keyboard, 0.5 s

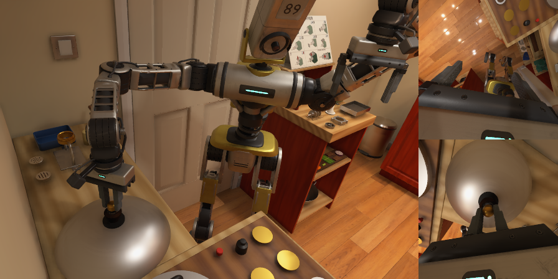R -192 533 512, 0 100 0, -96 0 27, 23. L 384 226 626, 0 100 0, -99 0 15, 110. Base. Camera 656, 5 53 85, 100 -10 0

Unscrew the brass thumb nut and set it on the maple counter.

R> r9 x23
